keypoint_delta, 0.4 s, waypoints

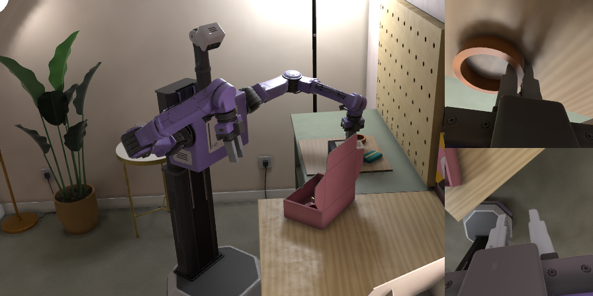R -15 715 1473, 15 98 -10, -50 -1 -87, 28. L 516 1035 2221, -6 96 26, -97 0 -22, 10. Base. Camera 1063, -4 42 91, 100 8 0

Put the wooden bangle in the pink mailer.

L499446497509501502490501498 B500500500
